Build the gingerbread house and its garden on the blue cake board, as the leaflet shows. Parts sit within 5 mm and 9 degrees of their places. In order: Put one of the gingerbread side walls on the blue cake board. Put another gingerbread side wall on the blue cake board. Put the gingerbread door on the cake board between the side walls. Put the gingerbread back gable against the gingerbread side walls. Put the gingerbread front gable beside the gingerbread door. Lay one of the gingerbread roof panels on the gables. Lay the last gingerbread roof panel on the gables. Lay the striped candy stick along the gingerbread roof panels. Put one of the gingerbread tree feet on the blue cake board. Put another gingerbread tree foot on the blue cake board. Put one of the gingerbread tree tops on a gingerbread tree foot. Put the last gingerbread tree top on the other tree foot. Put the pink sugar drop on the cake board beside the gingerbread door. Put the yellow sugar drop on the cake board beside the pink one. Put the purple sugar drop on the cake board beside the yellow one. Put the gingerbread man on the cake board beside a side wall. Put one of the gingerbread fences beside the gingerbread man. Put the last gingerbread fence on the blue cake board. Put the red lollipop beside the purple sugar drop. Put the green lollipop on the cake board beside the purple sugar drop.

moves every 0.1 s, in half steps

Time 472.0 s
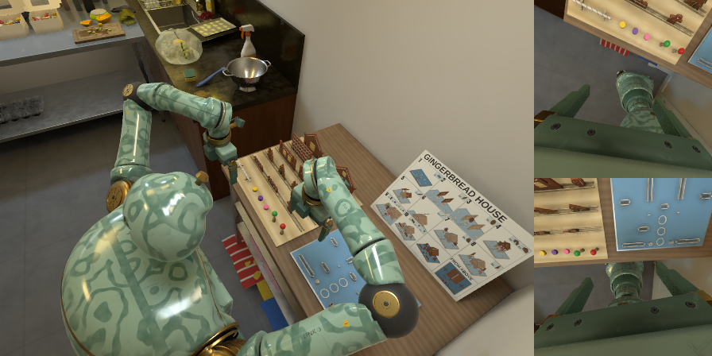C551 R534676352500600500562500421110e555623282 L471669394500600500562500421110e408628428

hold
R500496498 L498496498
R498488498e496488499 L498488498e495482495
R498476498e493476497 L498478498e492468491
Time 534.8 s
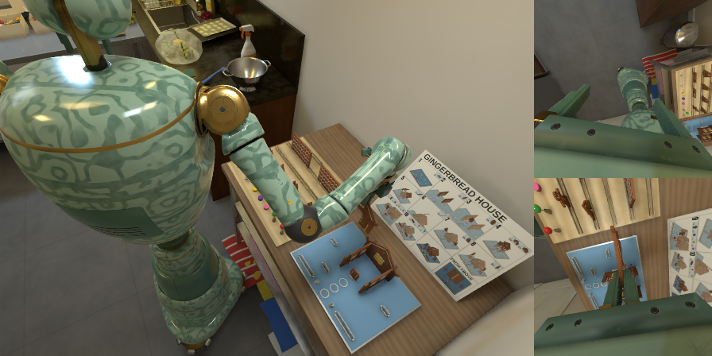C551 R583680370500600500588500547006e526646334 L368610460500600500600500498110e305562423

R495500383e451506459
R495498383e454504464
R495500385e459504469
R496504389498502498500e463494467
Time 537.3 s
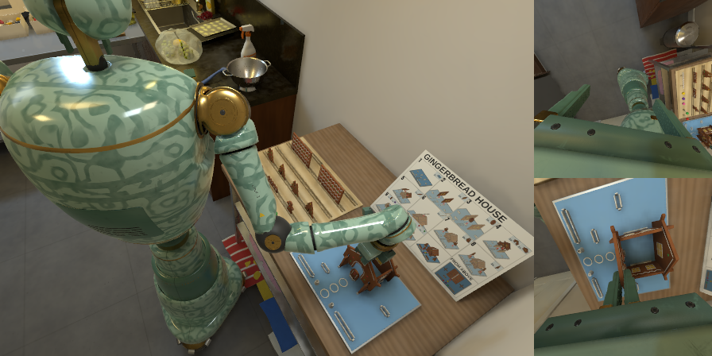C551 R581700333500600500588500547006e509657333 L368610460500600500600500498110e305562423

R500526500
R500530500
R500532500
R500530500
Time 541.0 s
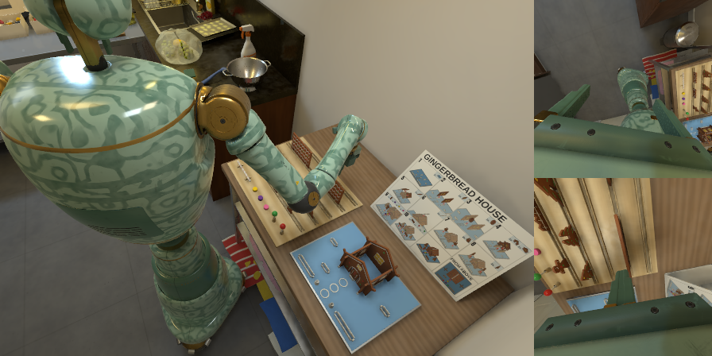C551 R573699421500600500588500547000e530658362 L368610460500600500600500498110e305562423

R496536542e491514538
R497534517502500500500
R498520502
hold
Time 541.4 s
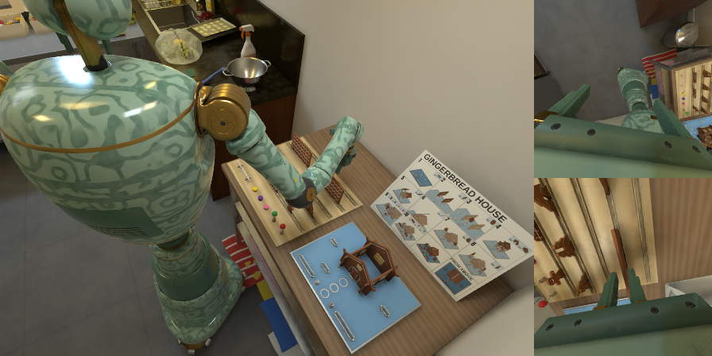C551 R572705424500600500588500547018e529660368 L368610460500600500600500498110e305562423

hold
R500500500
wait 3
R498500502
R498500509500498500500 B499500498
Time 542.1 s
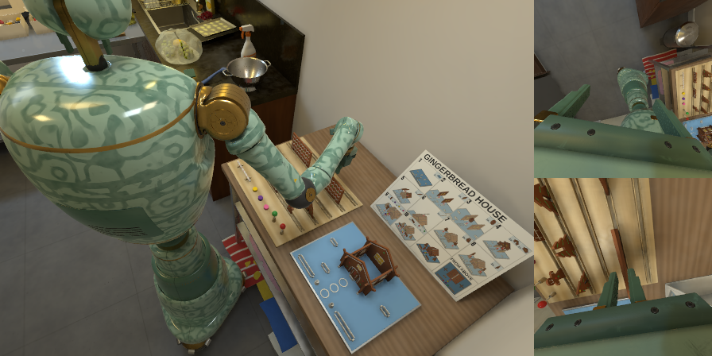C551 R572705424500600500588500547018e529660368 L368610460500600500600500498110e305562423

R495500515 B499500495
R492498522500496500500 B498500491
R490498531500494500500 B497499488
R487498537500494500500 B496499486
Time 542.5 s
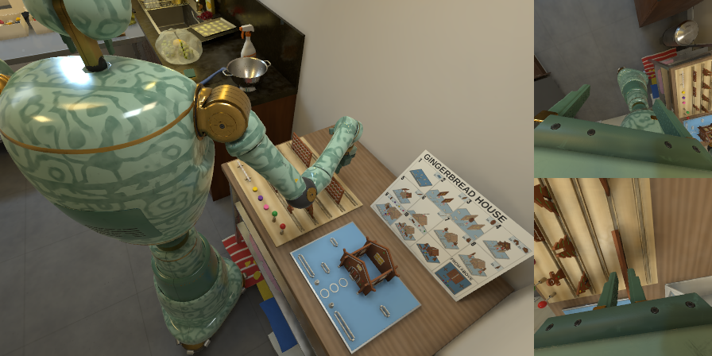C551 R572705425500600500588500548018e529660367 L370610461500600500600500495110e307562425

R484500544500494500500 B495499484
R482500551500494500500 B494499481
R480498553500492500500e498502543 B494499479
R480498555500490500500 B494499478
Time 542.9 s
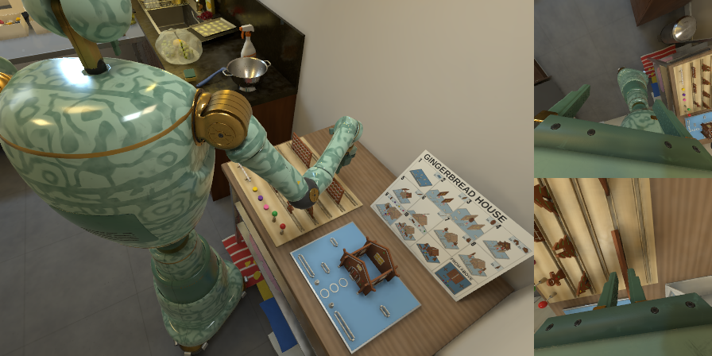C551 R572705425500600500588500547018e530660367 L375610461500600500599500490110e310562428

R479500559502490500500 B493498477
R478500562502492500500 B493498477
R479498559500492500500 B493499477
R478498562500490500500 B494499477
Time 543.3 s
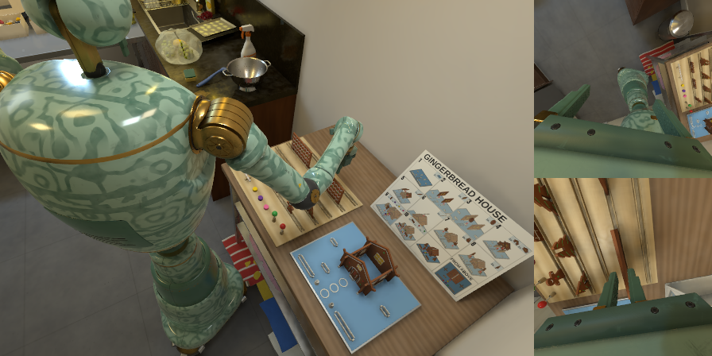C551 R572705424500600500588500547018e531659366 L382610461500600500599500483110e315562433

R477498560500490500500 B494499478
R480500555502492500500 B494499479
R484498550502494500500 B494499480
R485498546500494500500 B495499482
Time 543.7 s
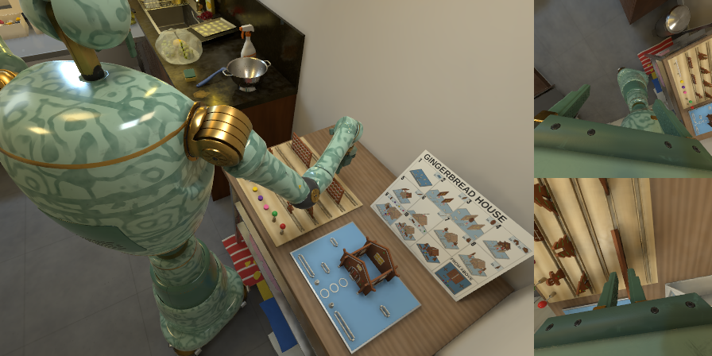C551 R572705425500600500588500547018e531658366 L388610460500600500597500477110e319562437

R485498540500494500500 B495499484
R487500535502494500500 B496499487
R491500526 B497499490
R494498520500498500500 B498499492
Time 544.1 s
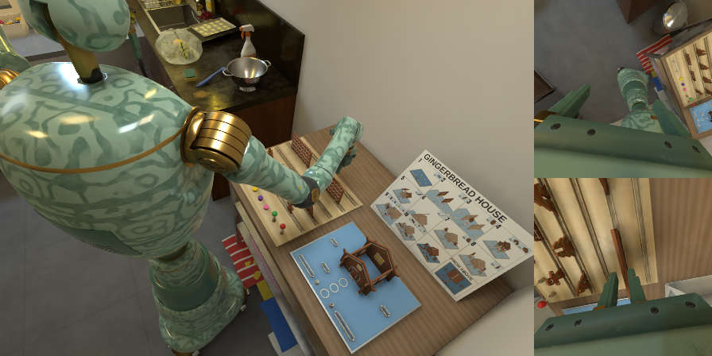C551 R572705424500600500588500547018e530658366 L392610460500600500596500473110e322562439

R496498511500498500500
B500500498
hold
hold
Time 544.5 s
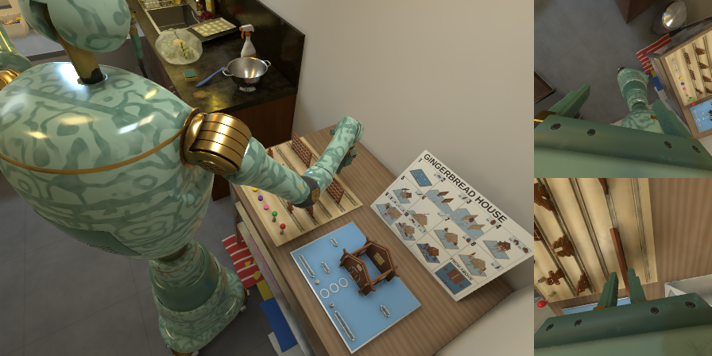C551 R573705424500600500588500547018e530657366 L393610460500600500596500472110e323562440

hold
R500514498
R498530498
R498540498
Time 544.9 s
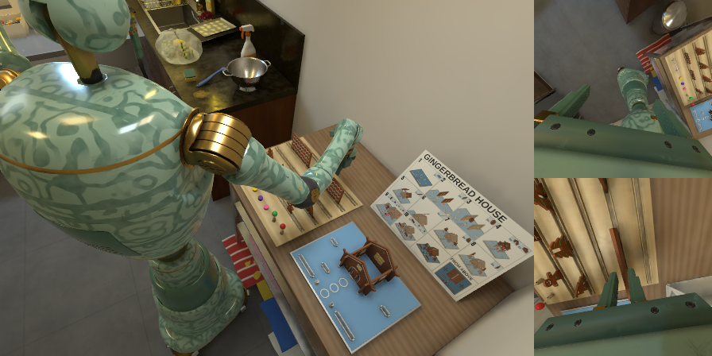C551 R572708424500600500588500547018e530658366 L393610460500600500596500472110e323562440

R498540500
R498532500
R500520498
R500510498
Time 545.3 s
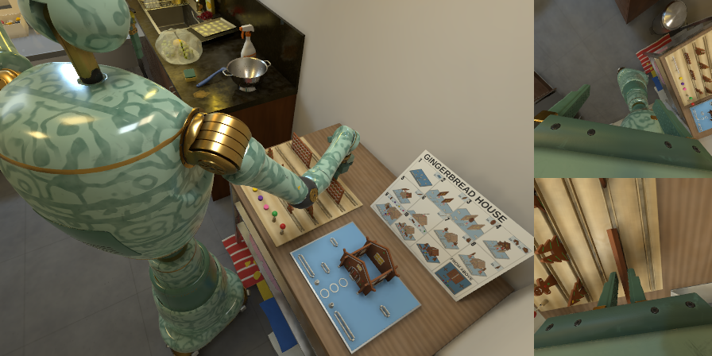C551 R572715424500600500588500547018e529658366 L393610460500600500596500472110e323562440

hold
hold
R500500500500500500489
hold
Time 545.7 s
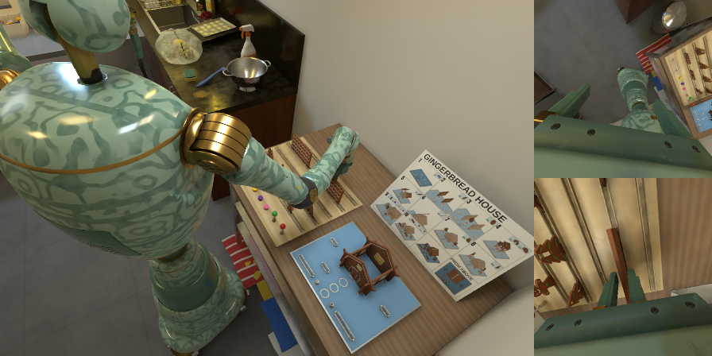C551 R572716424500600500588500547009e529658366 L393610460500600500596500472110e323562440

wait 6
R500498498
hold
hold
hold
R500486500
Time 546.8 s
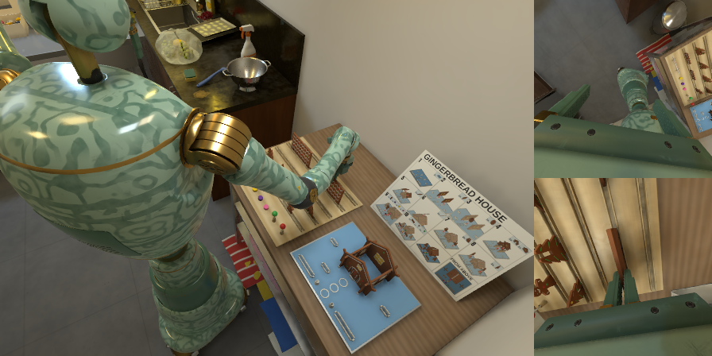C551 R572716424500600500588500547006e529658366 L393610460500600500596500472110e323562440

R500472500
R500464500
R500464498
R500476498
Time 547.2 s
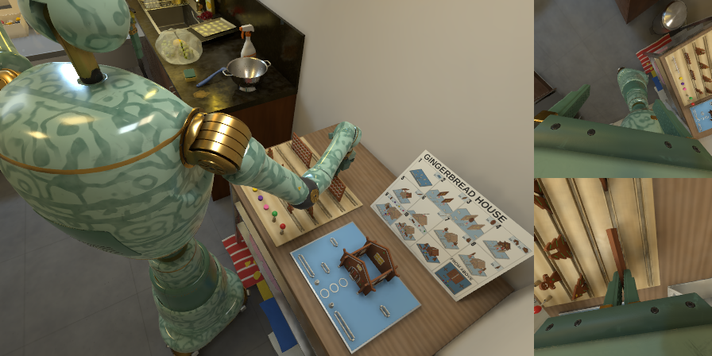C551 R572709424500600500588500547006e530658365 L393610460500600500596500472110e323562440

hold
hold
R502482489496494501500
R505466476493488504500
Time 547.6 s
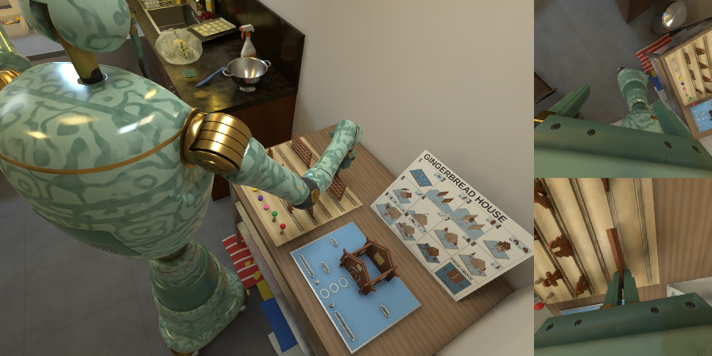C551 R572707423500600499588500548006e530658365 L393610460500600500596500472110e323562440

R508466458487480505500
R509476445483472505500
R514480436479468506500
R514480436479468506500
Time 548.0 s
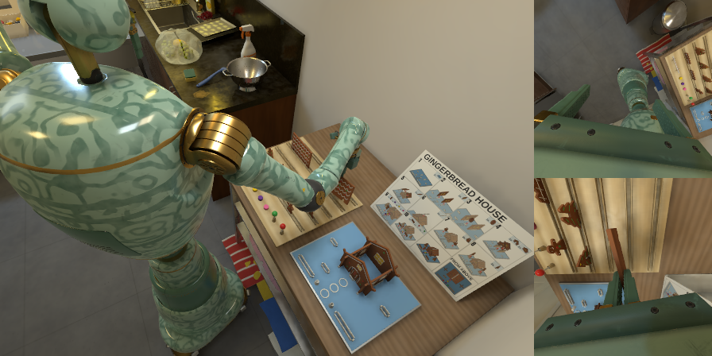C551 R574702414498599490579508561006e534655361 L393610460500600500596500472110e323562440

R514478436479468506500e535470460
R513480434479468506500e547456450
R515478432479468506500e549446449
R515478432479468506500e546444452
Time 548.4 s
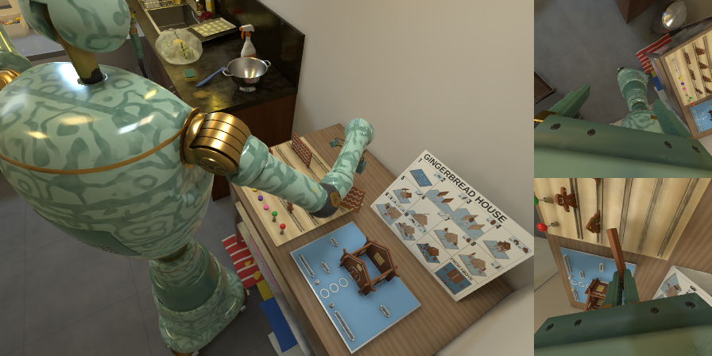C551 R577697399498596473560523577006e542647352 L393610460500600500596500472110e323562440

R513478434479468506500e542440457
R513478434479468506500e537440460
R516478436479470508500e534436465
R515478434479470508500e526444468
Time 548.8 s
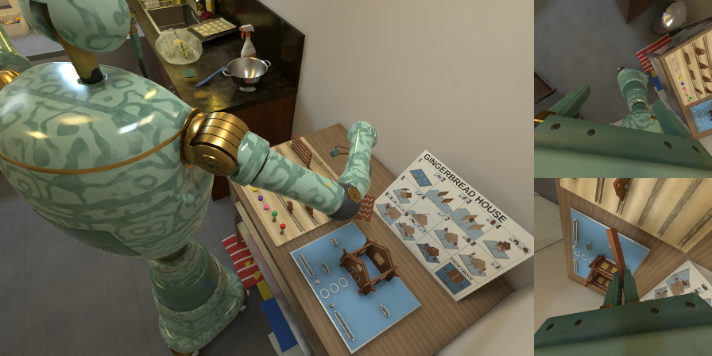C551 R580692386502591459540537584006e550635343 L393610460500600500596500472110e323562440

R516476436479468506500
R514476436479468506500
R514478438479468506500
R516478438479468506500
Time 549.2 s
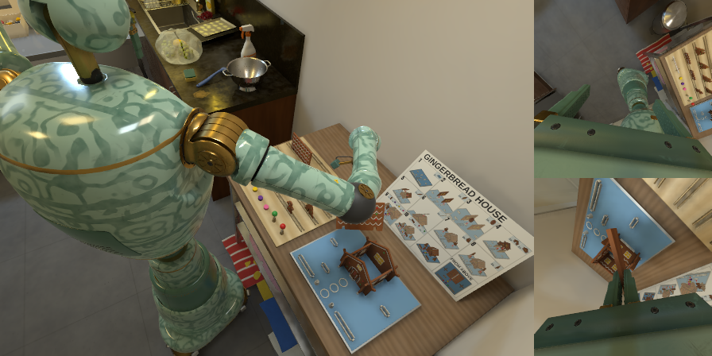C551 R583688372509584447517551584006e552626336 L393610460500600500596500472110e323562440

R516478438479470506500
R516476438479470506500e504464469
R516478440479470506500e500472467
R516482440479468506500e493486463
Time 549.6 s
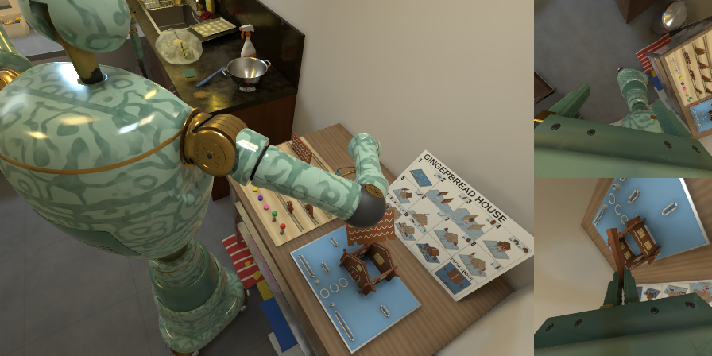C551 R586683359519576438496564577006e553619329 L393610460500600500596500472110e323562440

R516488440479468506500e483508456
R518496437479470506500e481512455
R520512435481472506500e479514457
R520532439482474504500e474526462
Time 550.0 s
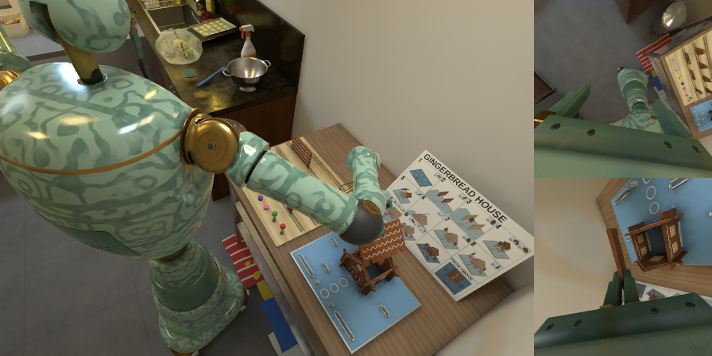C551 R590683346530568433477573564006e549621319 L393610460500600500596500472110e323562440

R516550450486480503500
R513560465492488502500
R510558480
R506548489
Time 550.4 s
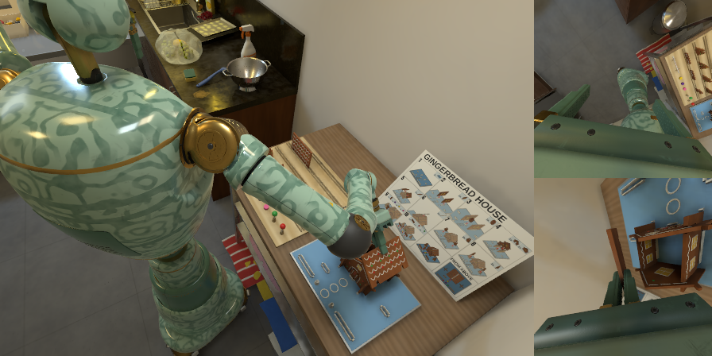C551 R593694338536564432469577556006e545628317 L393610460500600500596500472110e323562440

R503530495
R500512498
R500502500
hold
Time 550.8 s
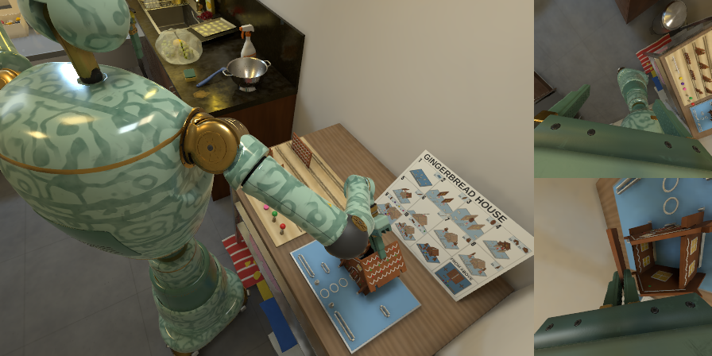C551 R594698337536564432469577556006e545629317 L393610460500600500596500472110e323562440

hold
R498500500
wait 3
R502508502
R502516502
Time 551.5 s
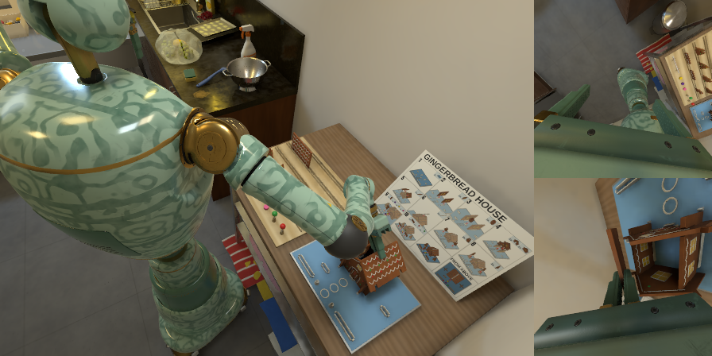C551 R594699337536564432469577556006e545630318 L393610460500600500596500472110e323562440

R502516500
R502510498
R500508498
R500508498
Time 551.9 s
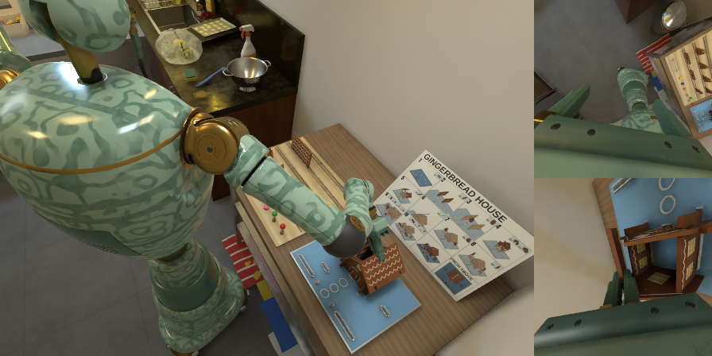C551 R594702337536564432469577556006e544632319 L393610460500600500596500472110e323562440

R502508498
R502506498
R500506498
R500508498
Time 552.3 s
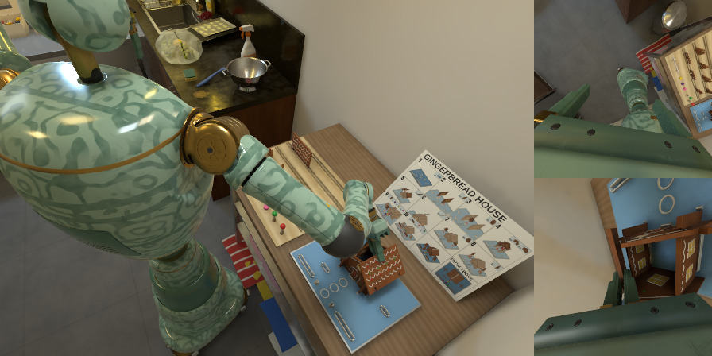C551 R594704336536564432470577556006e544633319 L393610460500600500596500472110e323562440

R500508498
R502506498
R502504500
R500502500
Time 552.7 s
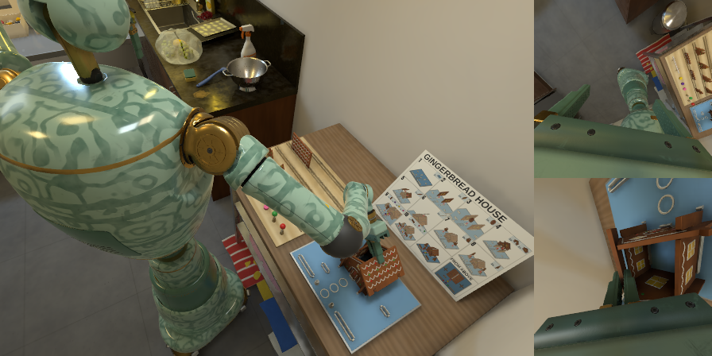C551 R595705336536564432469577556006e544634320 L393610460500600500596500472110e323562440

hold
hold
R500500500
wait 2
R500500498500498500512
hold
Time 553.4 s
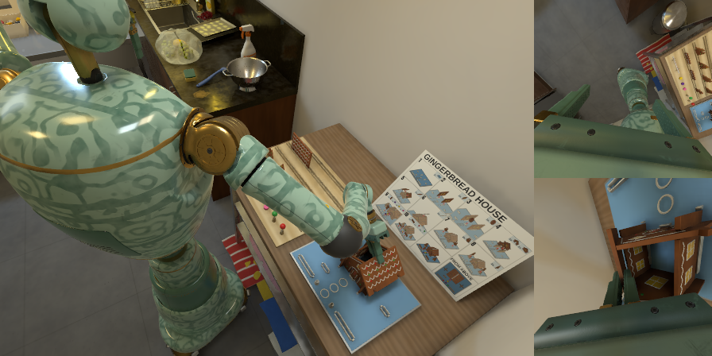C551 R595706336536564432469577556017e544633319 L393610460500600500596500472110e323562440

R500500500500500500500
hold
R498496502
R491484514
